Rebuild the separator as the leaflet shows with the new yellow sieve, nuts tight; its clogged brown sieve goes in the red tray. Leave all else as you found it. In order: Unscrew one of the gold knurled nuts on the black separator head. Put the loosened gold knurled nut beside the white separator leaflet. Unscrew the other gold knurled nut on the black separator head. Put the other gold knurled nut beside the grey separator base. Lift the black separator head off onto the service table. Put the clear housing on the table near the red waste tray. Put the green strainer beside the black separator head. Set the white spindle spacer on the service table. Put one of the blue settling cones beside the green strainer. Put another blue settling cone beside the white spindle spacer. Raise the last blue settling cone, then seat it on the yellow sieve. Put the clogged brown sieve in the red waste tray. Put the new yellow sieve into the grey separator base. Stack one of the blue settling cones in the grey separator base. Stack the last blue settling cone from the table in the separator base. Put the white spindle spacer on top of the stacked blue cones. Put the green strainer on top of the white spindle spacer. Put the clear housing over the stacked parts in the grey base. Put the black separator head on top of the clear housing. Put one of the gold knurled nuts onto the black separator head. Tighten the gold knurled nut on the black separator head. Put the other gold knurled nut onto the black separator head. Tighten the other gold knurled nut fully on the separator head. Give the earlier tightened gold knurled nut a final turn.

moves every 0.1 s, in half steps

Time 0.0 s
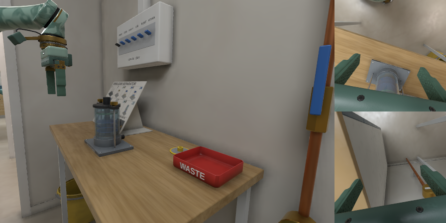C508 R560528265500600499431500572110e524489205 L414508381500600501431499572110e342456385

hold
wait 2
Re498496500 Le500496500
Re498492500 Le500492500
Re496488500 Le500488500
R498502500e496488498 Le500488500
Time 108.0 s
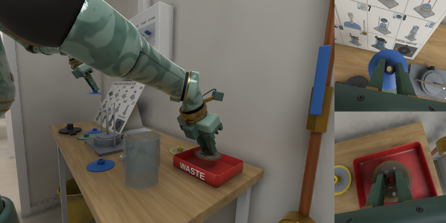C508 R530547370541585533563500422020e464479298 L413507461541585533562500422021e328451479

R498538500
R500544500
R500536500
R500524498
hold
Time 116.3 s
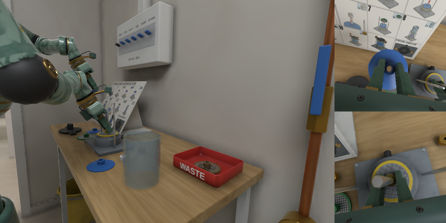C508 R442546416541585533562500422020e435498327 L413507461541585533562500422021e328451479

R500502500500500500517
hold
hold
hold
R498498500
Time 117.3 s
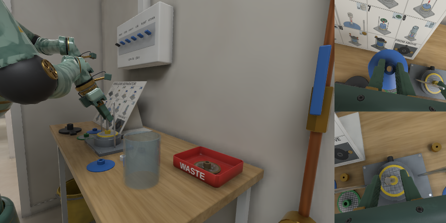C508 R442531416541585533563500422037e434498328 L414507460541585533562500422021e328451479

R500380496 L521498479
R508392469 L539500459
R514420437 L558500440
R522474406 L575498421
R525524392 L582496410
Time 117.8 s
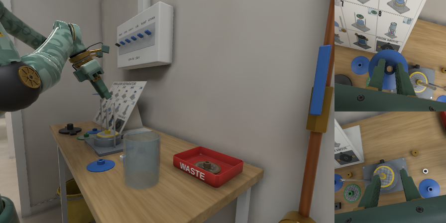C508 R445513401541585534563501422037e430501323 L428507446541585533562500422021e347456475

R525562396 L578498403
R520586406 L565500397
R517598419 L547504393
R515602427 L529512398
R512598435 L515530431
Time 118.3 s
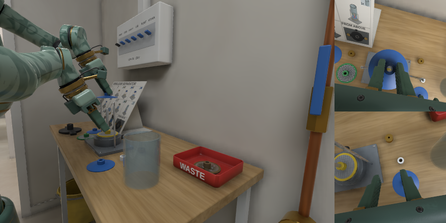C508 R450537378541585533562500422037e440496292 L442509419542585533562500422021e374461460

R510586445 L506544468
R506564466 L499540492
R501542486 L498526500
R500520496 L498512500
hold
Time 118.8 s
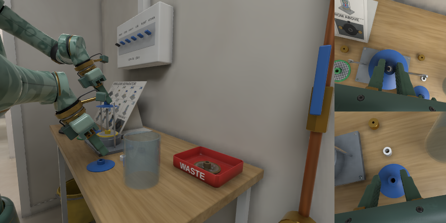C508 R451550372541585533562500422037e441493284 L442517416542585533562500422021e375466456

hold
hold
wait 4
R498502500 L500508500
R498506500 L500516500
R500512500 L500524500
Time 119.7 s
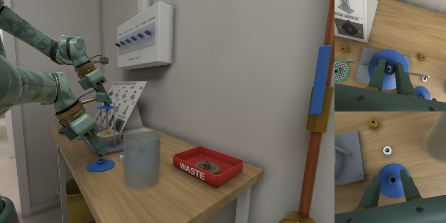C508 R451550372541585533562500422037e441493284 L442518417542585533562500422021e375466455

R500518498 L500532498
R500520498 L500550500
R500518498 L500564500
R500514500 L500568500
R500512500 L500564500
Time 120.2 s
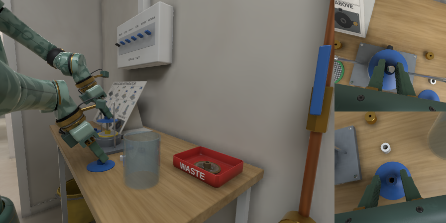C508 R451555372541585533562500422037e441493284 L442533416542585533562500422021e373472452

R500510500 L498548500
R500508500 L498530500
L500514500
R498500500500500500463 L500504500500500500517
hold
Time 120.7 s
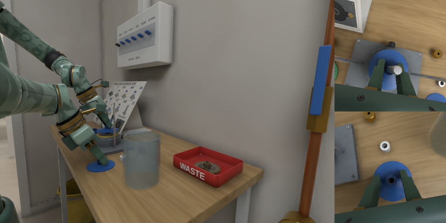C508 R451557372541585533562500422032e441494285 L442540417542585533562500422035e372475450

hold
hold
R500498500 L500496500
R500486500 L500484500
R500468500 L500468500
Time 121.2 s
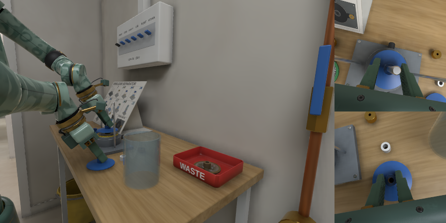C508 R451555372541585533563500422020e441494285 L442538417542585533562500422038e372474451

R500438498 L500442498
R500412498 L498418500
R500390500 L498396502e514456523
R500378504 L497388510
R501374508e494514526 L485412543
